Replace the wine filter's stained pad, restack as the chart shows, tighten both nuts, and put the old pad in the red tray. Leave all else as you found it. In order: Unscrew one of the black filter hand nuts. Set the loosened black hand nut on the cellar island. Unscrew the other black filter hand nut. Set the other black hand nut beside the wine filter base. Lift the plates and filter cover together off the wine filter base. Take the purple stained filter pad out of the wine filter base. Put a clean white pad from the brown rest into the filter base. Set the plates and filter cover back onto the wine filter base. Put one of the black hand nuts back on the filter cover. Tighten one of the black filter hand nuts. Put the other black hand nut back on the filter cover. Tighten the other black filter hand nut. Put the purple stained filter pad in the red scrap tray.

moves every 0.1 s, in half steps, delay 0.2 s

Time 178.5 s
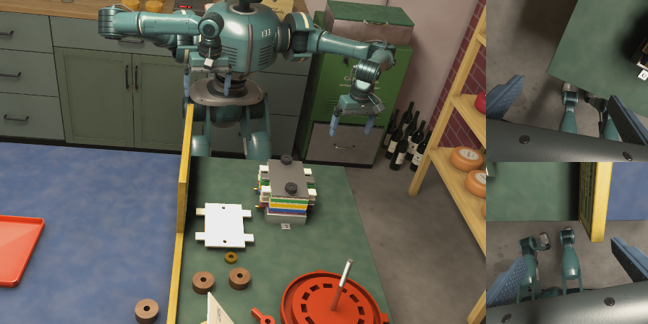C537 R490691579499600500403499475110e419649596 L604710572500600500403500476110e635670639

hold
B502502498
B506507493
B511514487
B516521481
B521526476
B525530471
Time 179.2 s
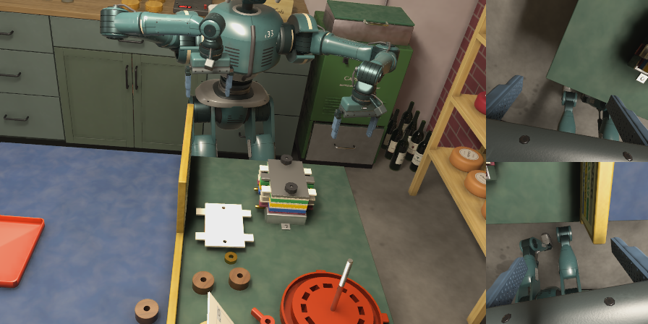C537 R492691577499600500403500477110e420649597 L605710567500600500402500478110e638670635

B528533468
B529534467
B529534467
B526531470
B523528473
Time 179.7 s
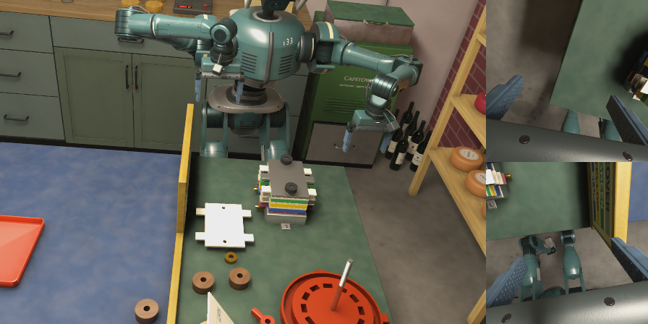C537 R500691570499600500401499488110e431649598 L612710548499600500401500489110e651670613

B519524477
B514517483
B509511489
hold
hold
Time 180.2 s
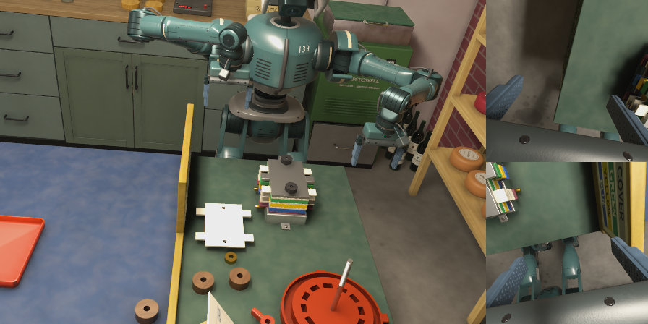C537 R505691565499600501400499497110e439649598 L615710533499600500400499497110e660670592

hold
hold
hold
hold
hold
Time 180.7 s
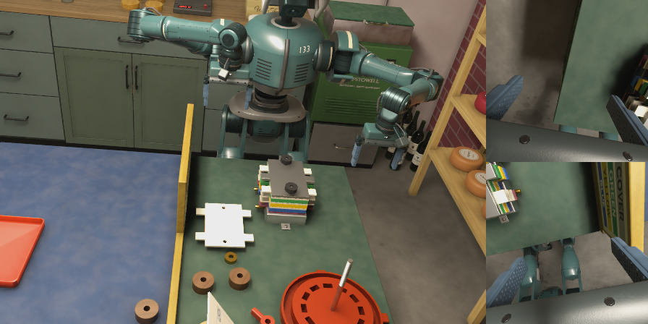C537 R505691565499600500400499497110e440649598 L615710532500600500400500498110e661670591

R500500500500500500460 L497500500500500500460
R499500498498500501460 L489500496500500500460
R496498495498498501460 L474498492500502500460
R494496489498498504460 L449496486500504500460
R491494485496496508460 L426494479500504500460
R487494480493496511464 L411494473500506500464
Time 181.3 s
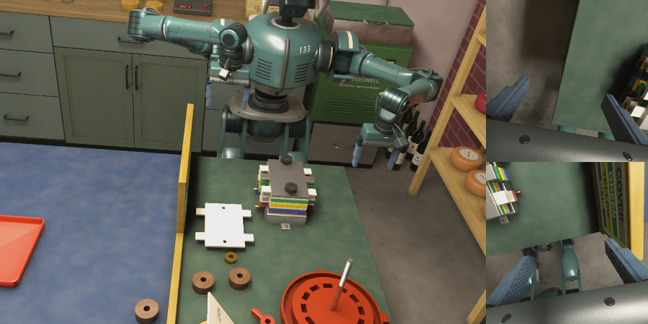C537 R505691564499600500400499497090e440649598 L613710531499600500400499498090e659670589

R486492475491494512500 L404492471499506498500
R484490472493494513500 L401492470499506498500
R484490472493494513500 L402492472500506500500
R484490472493494513500 L402494472498506501500
R483490475493494513500 L402492472498506501500
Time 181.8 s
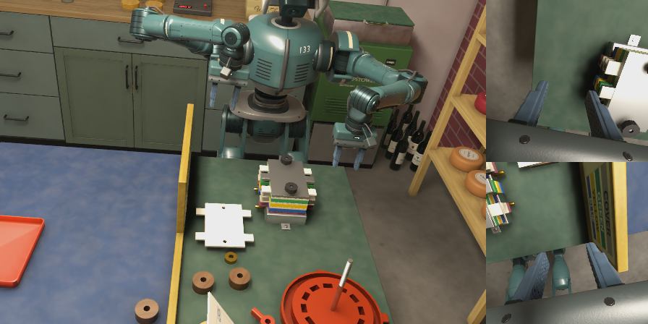C537 R502689559490599494401489493046e442647596 L590708525500600500400500503046e641668578

R486492478491494512500 L401492470499506498500
R489494483495496509500 L408494473499506498500
R494496489498498507500 L422498477498506501500
R497498492498498504500 L443504481498504501500
L466512489
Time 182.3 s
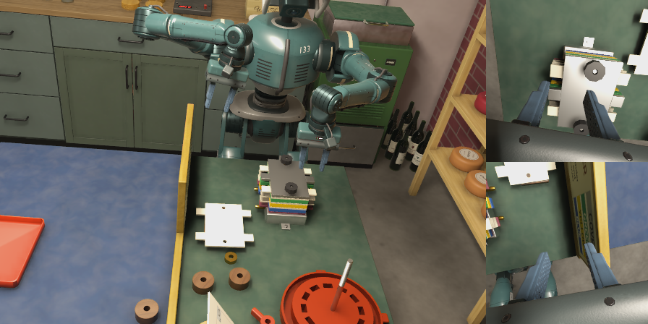C537 R498687553479597487403478489045e445646595 L564706518501600501400501509045e614665571

L484520495
R500500500 L496514498
hold
L500500500
hold
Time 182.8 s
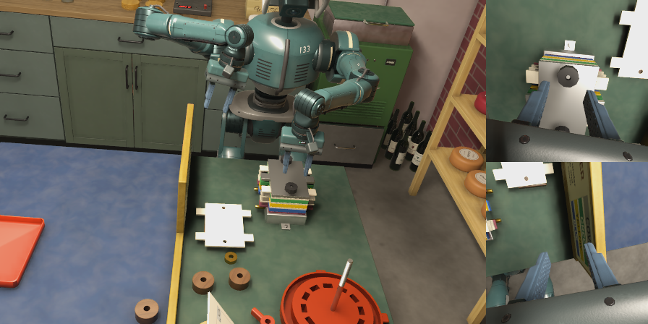C537 R497687552478597486404476488045e445646595 L555709515500600500401500510045e604666571

L500502500
R504504505502506496500 L500510500500498500500
R509510508503510490500 L499522498500494500500
R513520513505518484500 L500540497500486500500
R518526517508524478500 L499554498500482500500
R520528520510526477500e485514507 L499554498500486500500
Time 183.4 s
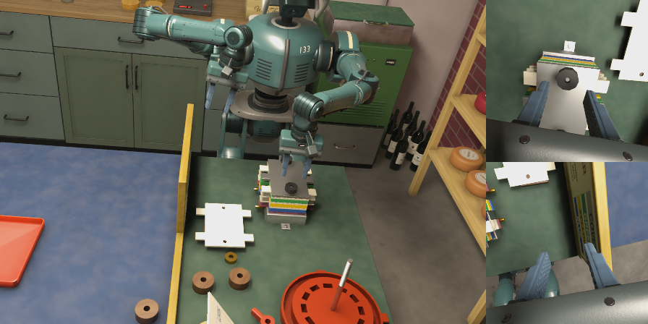C537 R499688553482598489402481493045e445646595 L555712515500600500400500507045e604668571

R520528520511526479500 L499546498500492500500
R515522516509520483500 L500534500
R510516510506514488500 L500526500500500500479
R506506505502508493500 L500516500500500500500
L500508500
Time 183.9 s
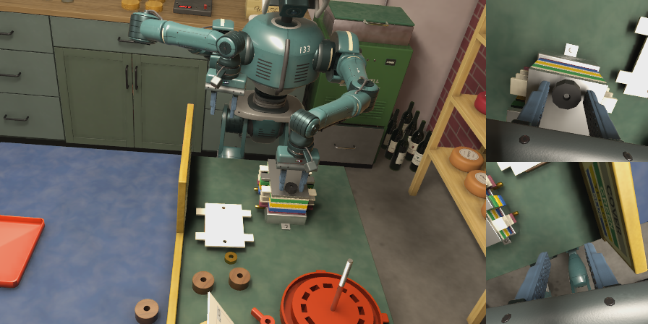C537 R503695557498600499401498513045e441650596 L555724515500600500400500498045e606674570

R500500500
hold
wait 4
L500502500500478500500
L500502500498450501500
L500502500498422501500
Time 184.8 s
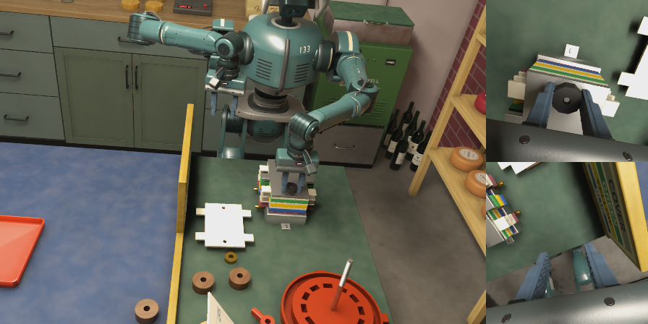C537 R504696558500600500401500515045e440651596 L555725515500600500400500498033e606675570

L500502500498400501500
L500502500498388501500
L499502498498388501500
L499502498497386500500
L499502498496388501512
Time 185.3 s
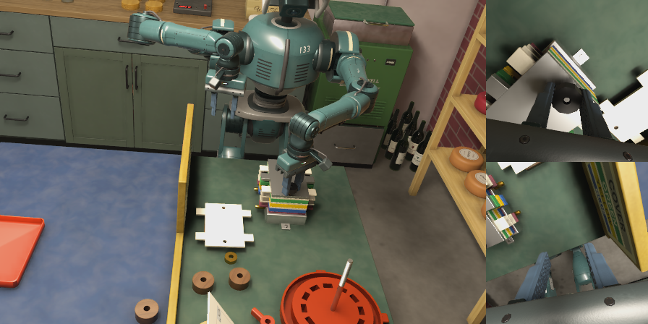C537 R504695558500600500401500515045e440651596 L555725515500600501426501433033e606675570

L499502498496408501500
L499502498497434500500
L500498500500464500500
hold
hold
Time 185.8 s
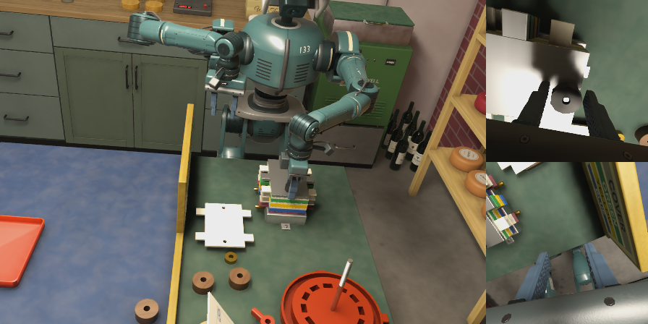C537 R504696558500600500401500515045e440651596 L555726515500600500503500400045e606675570

hold
hold
hold
R500500500500512500500 L501500507
R500500500500530500500 L502498516
R500500500502562499500 L514498515
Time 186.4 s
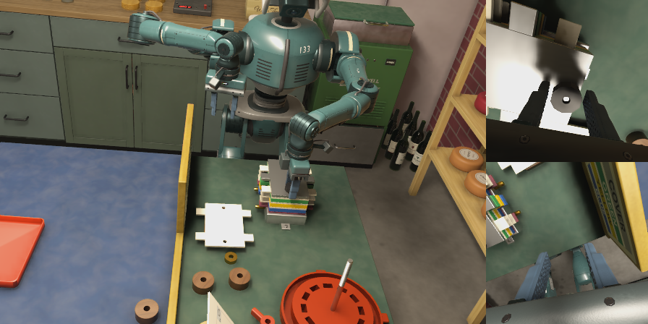C537 R504695558500600500401500516045e440651596 L555725515500600500509500400045e606675570

R500500500502592499500e503484508 L526498510
R501500502500606500500 L526498518500500500500
R501498502500608500500 L522498526
R500500503500610500500e502482509 L510498533
R498500501502608499500 L499498534
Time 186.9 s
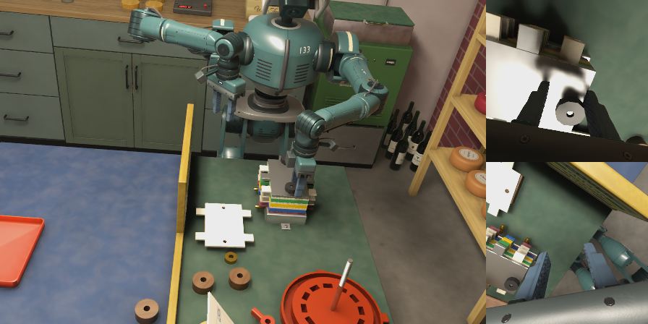C537 R504696557500600500435500576045e441649597 L560725518500600499509499400046e613675570

R498500501502608499500 L490500533
R500500500499608498500e503482510 L482500529
R500500500500608500500 L475500520
R500500500500608500500 L467500513
R499500498502608499500e506480511 L461500502
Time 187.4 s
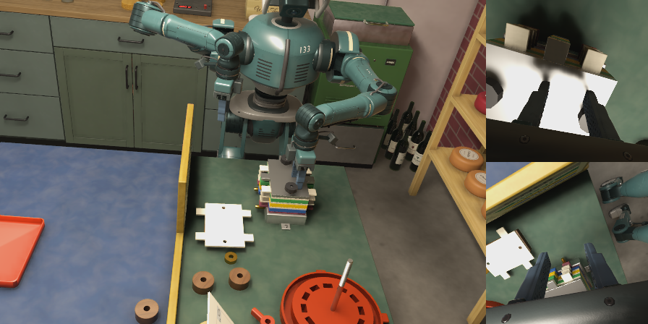C537 R504696558500600500528500596045e442644599 L560725526501600500509500400045e620675571

R496500498502608499500 L462500494
R499500498500610500500 L467500487
R499502498500610500500e509476511 L469500483
R500502497500608500500 L479500473
R502500499502608499500 L489500466
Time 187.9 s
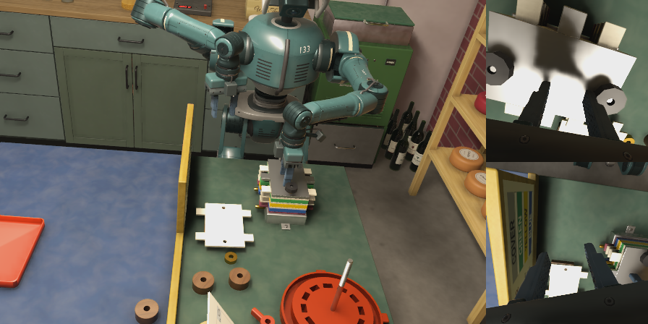C537 R504695558500600500596500529045e443639602 L551725527500600501509501400044e613675570

R502500499500608500500 L502500463
R500500500500608500500e502492506 L510500464
R500500500500608500500 L521500468
R502500499502604499500e497504500 L533500474
R503498500500578500500 L542500485
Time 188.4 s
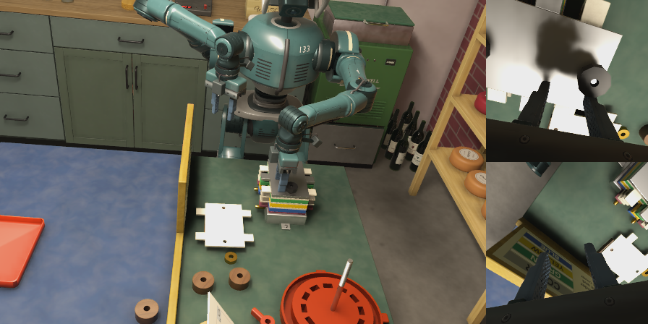C537 R503696558500600500578500437045e445634604 L548725520499600501508501400045e605675570

R501500502500548500500 L543500497
R502498503500522500500 L536500507
R501500502500508500500 L533500510
L528500516
L524500527
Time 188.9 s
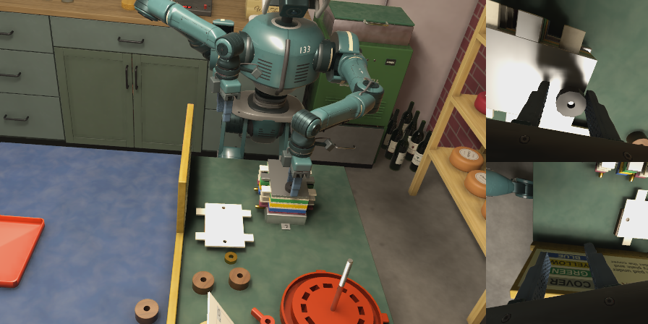C537 R504696558500600500537500407045e446634604 L557725517500600499509499400046e610674570

L511500534
L499500534
R497500500 L489500531
L482500529
L476500521
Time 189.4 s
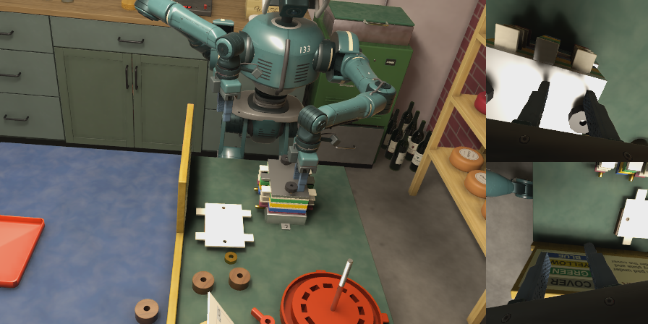C537 R504696558500600500536500407045e446634604 L561724523500600500509499400045e619675571

L467500513
L461500502
L462502494
L467502487
L469502483
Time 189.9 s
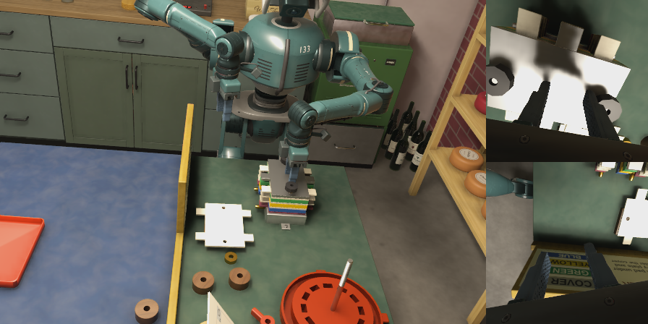C537 R504695558500600500536500407045e446634604 L554724527500600500509500400044e617674571

L479502473
L489500466
L502500463
L510500464
L521500468
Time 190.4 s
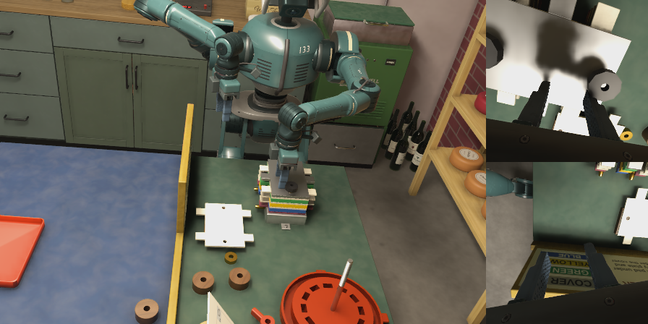C537 R503696558500600500536500407045e445634604 L548724523500600501508501400044e607674570

L532500476
L540500487
L543500497
L538500506
L533500510
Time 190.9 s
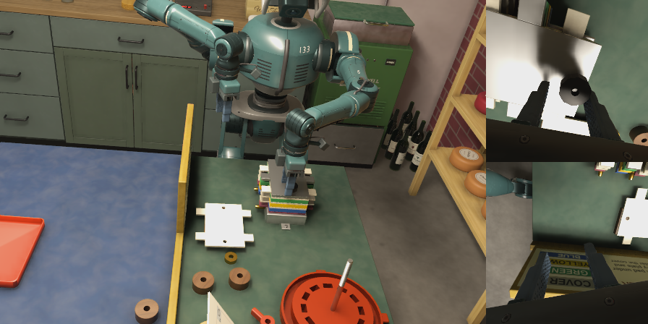C537 R504696557500600500536500407045e445634604 L553724516499600500508500400046e606674570

L529500518
L524502527
L510502533
L499502534
L490502533
